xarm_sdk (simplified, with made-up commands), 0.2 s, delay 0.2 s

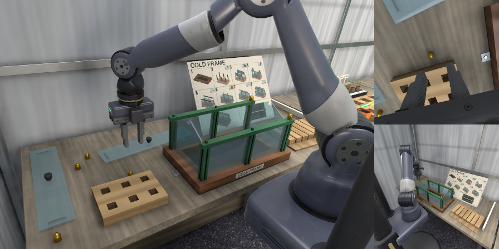R 442 354 123, 0 -1 -100, -2 -100 1, 33. Base. Camera -154 569 504, 74 -49 -46, -53 -85 6
arm.set_servo_cartesian([442.0, 354.0, 122.9, 179.6, 0.0, -1.3])
arm.set_gripper_position(252)
base.move(0.0, 0.0, 0.0)

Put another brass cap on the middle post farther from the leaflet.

arm.set_servo_cartesian([440.8, 369.4, 61.2, 180.0, 0.0, -0.7])
arm.set_gripper_position(263)
base.move(0.0, 0.1, 0.0)
